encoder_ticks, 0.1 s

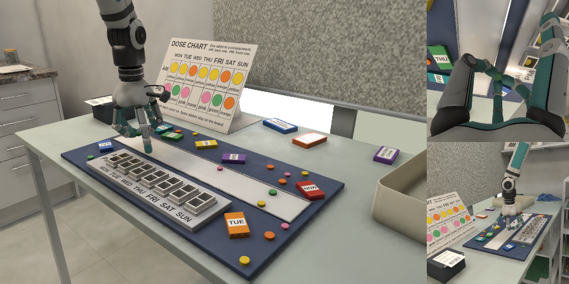R joints -28 51 104 0 24 -118, 512 239 70, 1 0 -100, -83 56 0, 13, tips 0 -14 132, 97 -32 141, 8 12 132, -9 12 132, -98 -32 140. Torso joints 896. Base. Camera 151 -469 383, 61 69 -40, 75 -66 -1
1732,2632,3226,2050,2326,704,13,0,-14,132,97,-32,141,8,12,132,-9,12,132,-98,-32,140,896,0,0,2048

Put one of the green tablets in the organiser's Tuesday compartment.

1756,2591,3335,2049,2266,746,9,0,-12,130,98,-32,140,8,11,131,-8,10,131,-98,-32,140,896,0,0,2048
